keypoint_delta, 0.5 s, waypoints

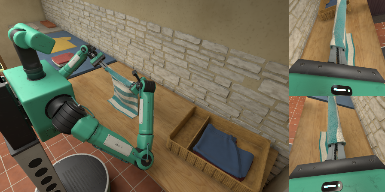R -49 633 911, -41 50 76, 65 -43 63, 6. L -249 631 1115, 75 51 -43, -65 43 -62, 4. Base. Camera 915, 2 62 79, 100 -4 0

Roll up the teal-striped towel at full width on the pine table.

R539559536498503498504499504 L538559538504498503498502498 B500500500
